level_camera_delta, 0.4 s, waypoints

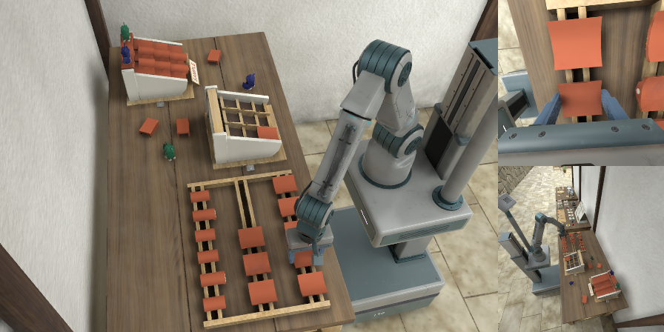R 156 1138 593, 0 100 0, -98 0 -18, 65. Base. Camera 1169, 0 79 62, 100 -1 0

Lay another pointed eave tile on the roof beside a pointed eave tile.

R499482509500500500489 B500500500
